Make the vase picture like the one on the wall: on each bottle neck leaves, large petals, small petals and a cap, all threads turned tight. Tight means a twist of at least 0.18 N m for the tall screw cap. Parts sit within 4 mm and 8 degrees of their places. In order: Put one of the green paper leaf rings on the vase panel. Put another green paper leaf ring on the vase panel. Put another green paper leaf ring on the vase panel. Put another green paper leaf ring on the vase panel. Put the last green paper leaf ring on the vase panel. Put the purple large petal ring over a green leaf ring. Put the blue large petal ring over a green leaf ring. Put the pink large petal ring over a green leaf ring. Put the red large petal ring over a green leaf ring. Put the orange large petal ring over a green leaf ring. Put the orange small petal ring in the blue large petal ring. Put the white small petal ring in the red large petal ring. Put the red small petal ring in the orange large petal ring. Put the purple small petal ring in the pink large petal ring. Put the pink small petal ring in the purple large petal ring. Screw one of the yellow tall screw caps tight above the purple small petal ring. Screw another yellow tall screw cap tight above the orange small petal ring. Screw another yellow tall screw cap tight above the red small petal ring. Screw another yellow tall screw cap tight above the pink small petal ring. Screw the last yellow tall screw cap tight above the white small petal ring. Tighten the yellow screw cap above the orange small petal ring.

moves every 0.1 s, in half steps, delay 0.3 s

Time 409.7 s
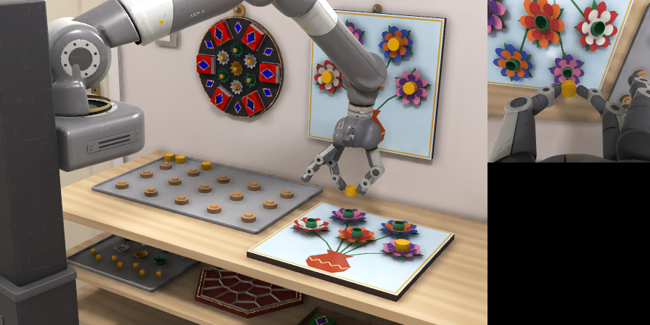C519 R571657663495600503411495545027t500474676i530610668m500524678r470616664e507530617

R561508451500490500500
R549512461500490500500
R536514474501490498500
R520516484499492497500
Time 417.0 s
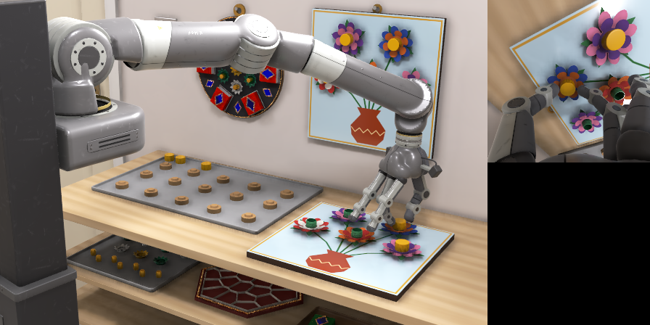C519 R595669643497600498418496442034t500469676i530610668m500527678r470616664e505566631

R500498500500398500500i500508494r500505495
R500500500500400500500
R500498500500400500500i500502498r500503497
R500500500500398500500i500501499r500503497
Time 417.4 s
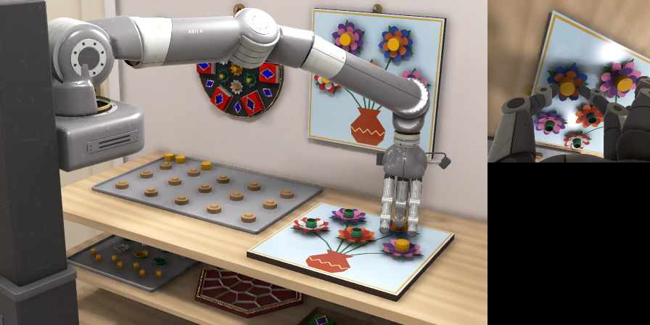C519 R595669643499600496485496401036t500469676i530621660m500528678r470621660e505563632

R500498500500398500500r500503497
R500500500500400500500r500503497
R500500500500398500500r500503497
R500500500500398500500r500503497
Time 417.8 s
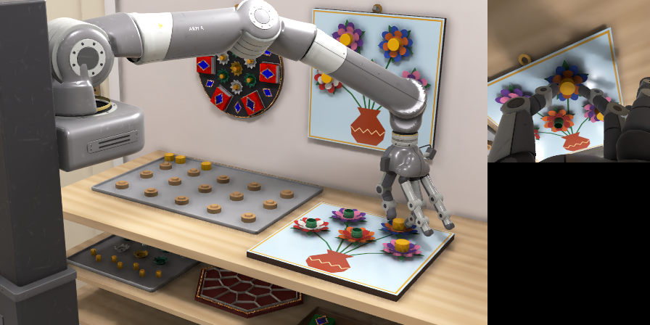C519 R595669643502600497560496420036t500469676i530624658m500528678r470619662e506558631

R500498500500398500500r500503497
R498500499499400502500
R500498500500400500500r500505496e510492482
R500500500500398500500
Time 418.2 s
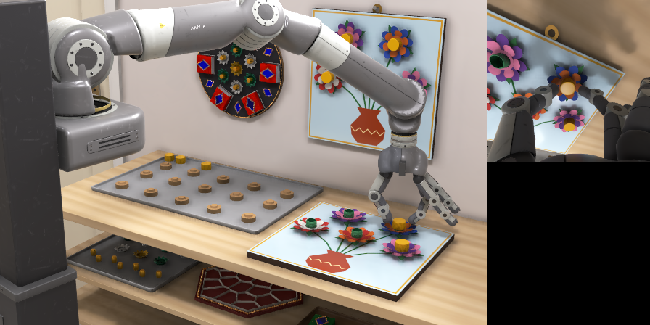C519 R595669643504600499599496487036t500469676i530625657m500528678r470617664e507553627

R499502502500398500500
R500502500500398500500r500505496
R500502500499398502500r500505496
R500502500500402500500
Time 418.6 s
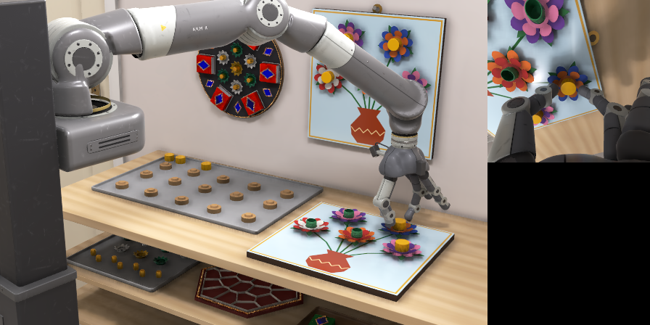C519 R595669643503600502579497561036t500469676i530625657m500528678r470619662e509551622

R500504500500422500500
R500504500500444500500r500502498
R498504499500470500500
hold
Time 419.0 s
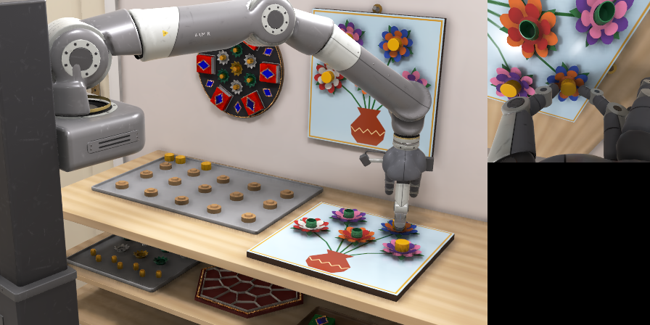C519 R595669643501600503515497599036t500469676i530625657m500528678r470623659e512551617

hold
hold
Rt500505500m500496500r500502498
Rm500495500
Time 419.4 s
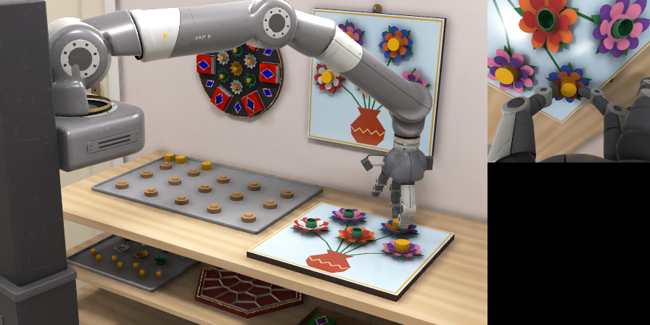C519 R595670643500600503495497600036t500469676i530625657m500528678r470623659e513552615

Rt500505500
Rt500505500m500495500
Rt500505498m500494498r500502498
Rt500514495i500496504m500479492r500499500
Rt500522490i500493506m500466484r500496503
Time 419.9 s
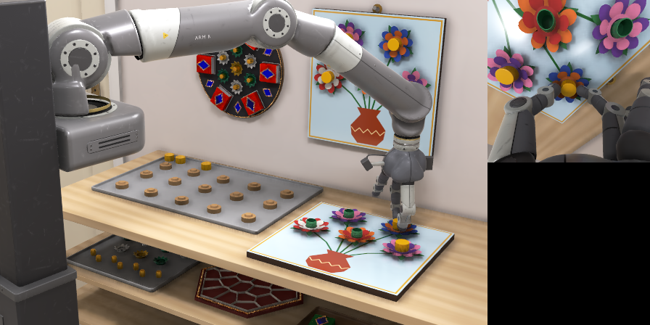C519 R595670643500600503496497600028t500473676i530625657m500524678r470622659e513552615

Rt500525489i500493506m500463482r500493505
R500498500i500492506m500463482r500494504
Ri500492506r500497502
Ri500492506r500499500
Ri500492505
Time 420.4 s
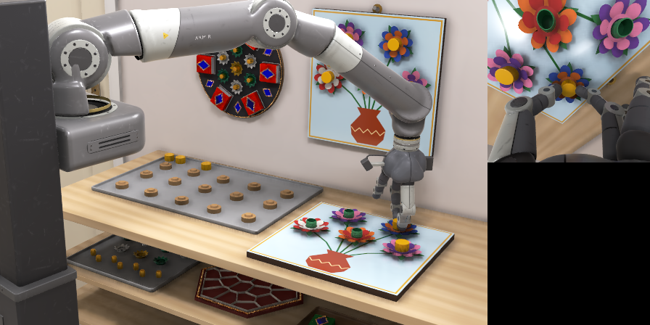C519 R595670643500600503496497600024t500476675i530619662m500523677r470613666e513552615

Ri500493505
hold
Ri500496502r500505497
Ri500501499
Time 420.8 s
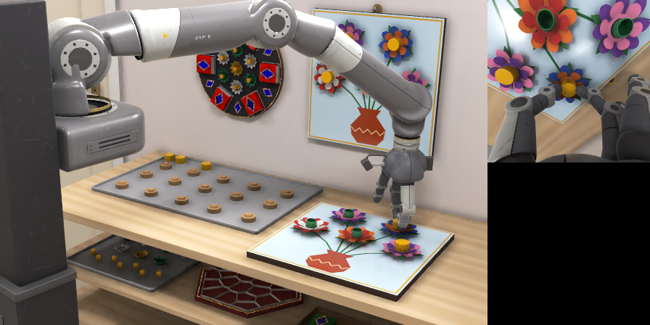C519 R595670643500600503496497600024t500476675i530609669m500522677r470604673e513552615

R500496500
Ri500498501
hold
hold
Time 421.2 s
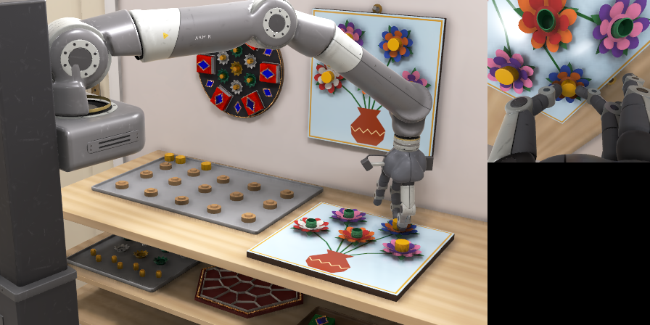C519 R595670643500600503496497600024t500476675i530604672m500522677r470605672e513552615

Ri500512492r500505496
Ri500514491
Ri500514491r500506496
Ri500510492
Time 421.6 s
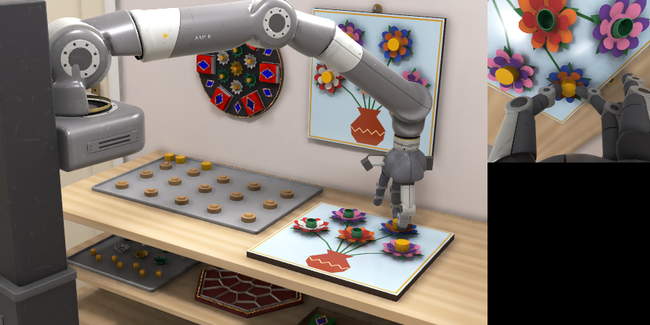C519 R595670643500600503496497600024t500476675i530603673m500522677r470608670e513552615

hold
Ri500505495r500505496
Ri500505495r500505496
hold
